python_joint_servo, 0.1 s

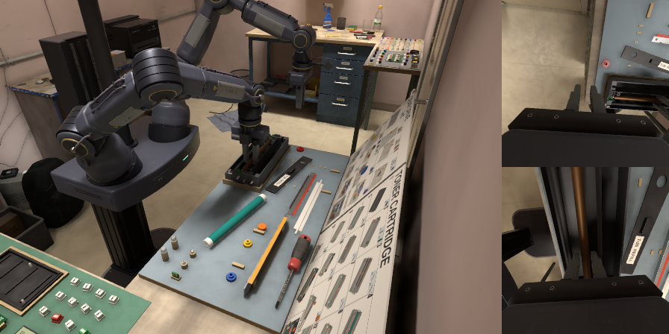R joints -14 59 37 89 -53 66 -17, 426 80 66, 0 0 -100, 100 0 0, 21. L joints 14 26 5 83 -23 69 -1, 500 344 166, 1 -1 -100, 1 -100 1, 18. Torso joints 517. Base. Camera 818 -738 636, -36 75 -55, 91 42 -2
right.servo_j([-0.241, 1.034, 0.651, 1.556, -0.918, 1.156, -0.290])
right.gripper.move(0.021)
left.servo_j([0.242, 0.455, 0.092, 1.451, -0.408, 1.200, -0.014])
left.gripper.move(0.018)
torso.move(0.517)
base.move(0.000, 0.000, 0.000)

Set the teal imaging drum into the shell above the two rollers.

right.servo_j([-0.241, 1.032, 0.652, 1.556, -0.916, 1.158, -0.291])
right.gripper.move(0.030)
